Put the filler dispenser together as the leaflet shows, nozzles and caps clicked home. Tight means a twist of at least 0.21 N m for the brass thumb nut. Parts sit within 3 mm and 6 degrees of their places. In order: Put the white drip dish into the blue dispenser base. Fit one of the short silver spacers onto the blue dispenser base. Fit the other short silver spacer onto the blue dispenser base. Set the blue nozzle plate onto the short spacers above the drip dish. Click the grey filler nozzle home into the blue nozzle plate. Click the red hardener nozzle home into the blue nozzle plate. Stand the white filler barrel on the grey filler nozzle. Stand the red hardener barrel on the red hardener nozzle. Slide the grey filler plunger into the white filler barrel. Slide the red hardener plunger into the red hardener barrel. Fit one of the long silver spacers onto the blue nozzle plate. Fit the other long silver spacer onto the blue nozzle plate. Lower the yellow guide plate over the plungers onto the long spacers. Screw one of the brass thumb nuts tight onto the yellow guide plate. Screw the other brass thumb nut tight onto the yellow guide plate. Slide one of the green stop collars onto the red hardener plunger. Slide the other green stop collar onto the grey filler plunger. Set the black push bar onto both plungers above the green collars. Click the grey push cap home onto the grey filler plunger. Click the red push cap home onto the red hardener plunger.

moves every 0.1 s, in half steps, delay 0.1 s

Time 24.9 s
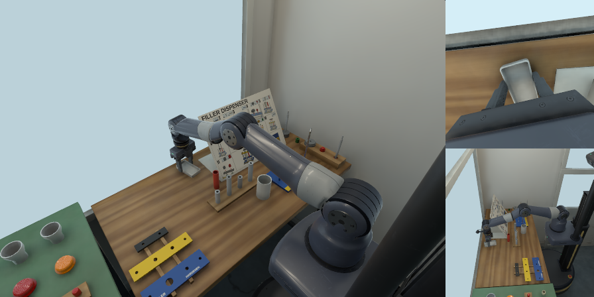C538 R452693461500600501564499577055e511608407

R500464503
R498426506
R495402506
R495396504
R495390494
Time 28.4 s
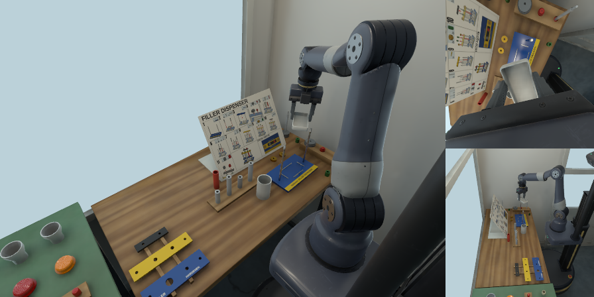C538 R575631453500600501594500466055e576540376

R522602501500532500500
R510604500500528500500
R501606498500528500500
R500604500500528500500
R502604501500528500500
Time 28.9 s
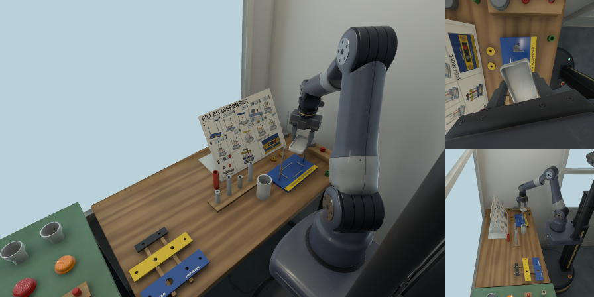C538 R578657454500600500582500443055e577545387

R503602502502528501500
R502598501502526501500
R497582498500520500500
R494560495501514498500
R495530496
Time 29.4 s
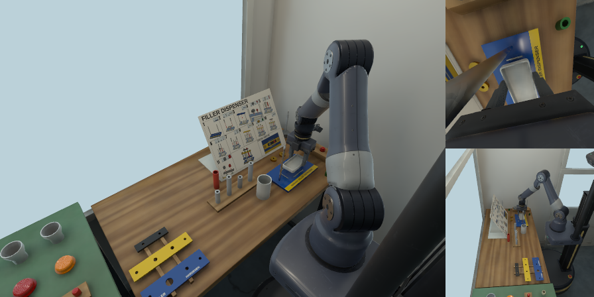C538 R577685454500600500567500425055e577557406

R500508497502502501500
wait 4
R498500499
hold
hold
R500498500
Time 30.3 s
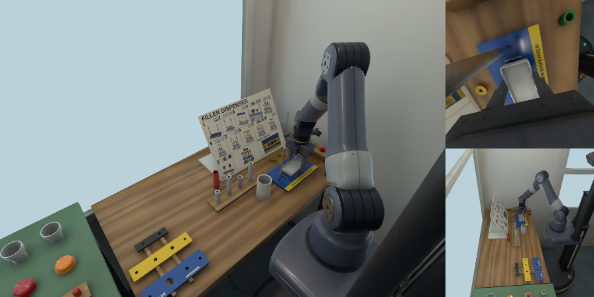C538 R577686454500600501566501425055e577558406

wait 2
R498508499
R498516499
R500520500
R500516500
R500510500
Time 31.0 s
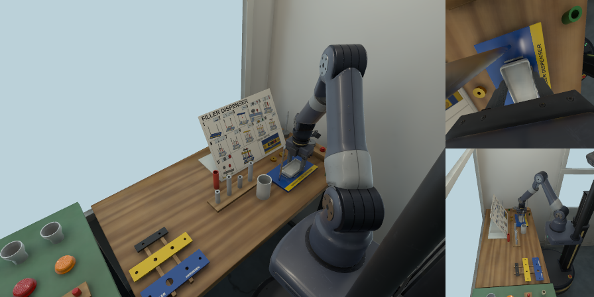C538 R577690454500600501566501425055e577560409

hold
hold
R501500498500500500515
hold
hold
hold
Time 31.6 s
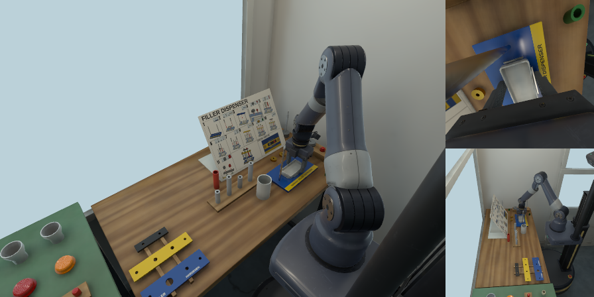C538 R577690454500600501566500425070e577560409

R500494500
R502468497500502500500
R507438490500504500497
R517420473499506502500
R520418455499508502497
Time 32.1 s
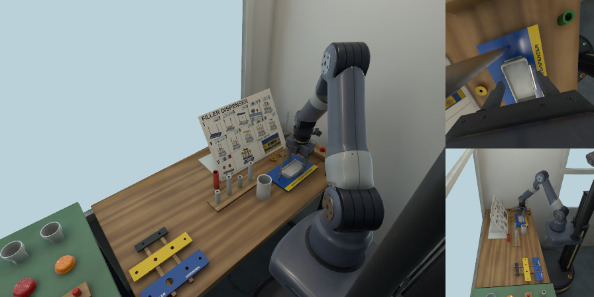C538 R577684453500600501565501424067e577556405

R505430439500508500500
R486442425501508498497
R472452417502510497500
R464460417504510495497
R452470420505510494500
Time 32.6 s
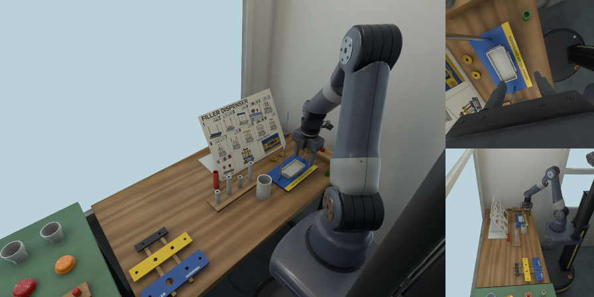C538 R576665434501600503558501418058e576540377

R440476426503512492497
R427488444503514492500
R414496462503516492497
R406502483503518492500
R401504499503518492497
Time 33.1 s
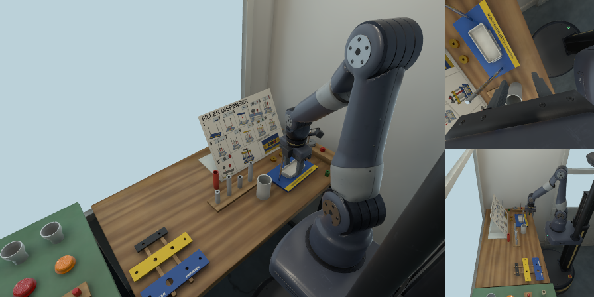C538 R559660419508599506548501412052e571537365

R399506515503518492500
R402510522503518492497
R404514526503518492500
R405518527503518492497
R408522527502518494500
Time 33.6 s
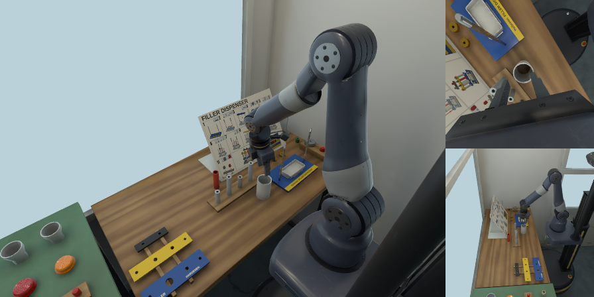C538 R530663422518598507531501405043e552544376

R412526525500518493500
R424528519500516493500
R442524515501512496500
R470514508501508498500
hold
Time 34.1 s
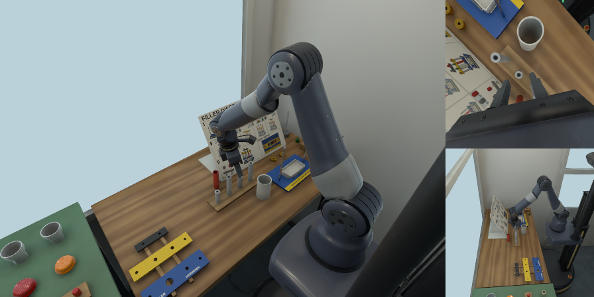C538 R510669427525597505518500402043e538553384

hold
R503498500
hold
hold
R503498500
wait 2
R510518500
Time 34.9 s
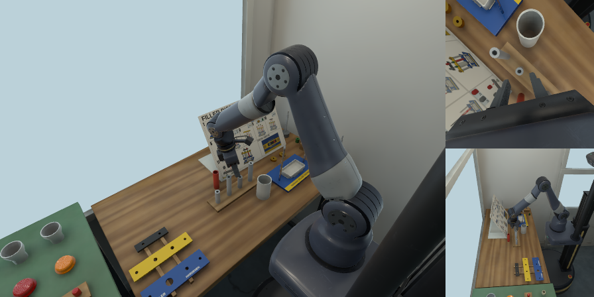C538 R509670428525597505516501401043e537553384

R517540500
R519550501
R519548501
R514540501
R509528502
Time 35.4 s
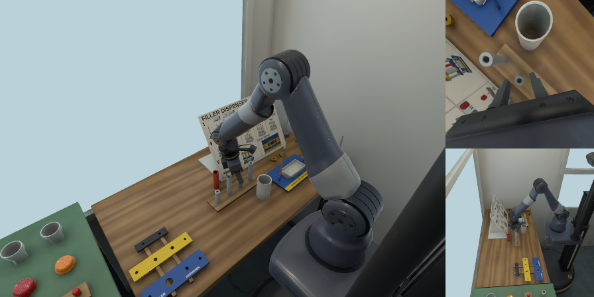C538 R513682428525597505516501401043e534558389

R506514499
hold
hold
R501500498499498502460
R503500500499498502460
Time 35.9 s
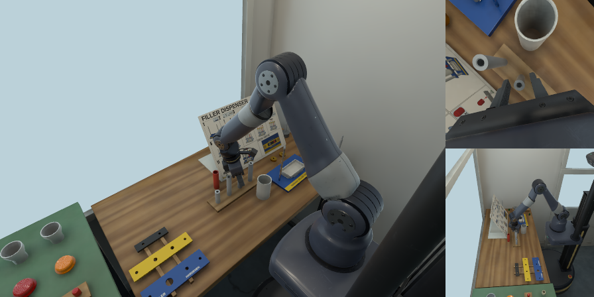C538 R514684428525597505517501401042e534559390

R503498500500500500462
hold
hold
hold
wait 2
R502474501500500500506
